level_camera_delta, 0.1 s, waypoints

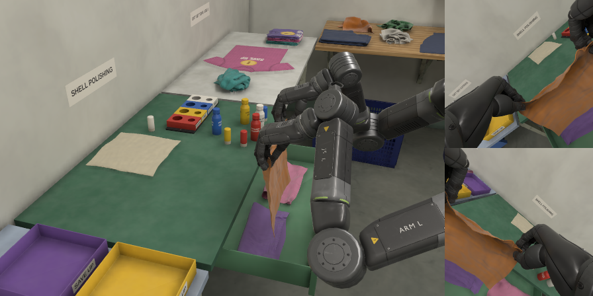R 165 541 1066, -22 97 5, -95 -23 20, 0, tips 16 43 123, 21 56 125, 4 53 125, -13 50 122, -28 52 110. L 106 542 877, -20 98 9, 89 22 -39, 0, tips 16 -42 126, 21 -54 127, 4 -48 126, -13 -47 122, -27 -49 110. Base. Camera 1553, -1 50 87, 100 1 0

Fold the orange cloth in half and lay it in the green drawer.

R515505511500500500500t500508497i499492497m500499499r500500500l500500500 L515505511499500500501t501482494i499511496m500505497r500499500l500500500 B500500500
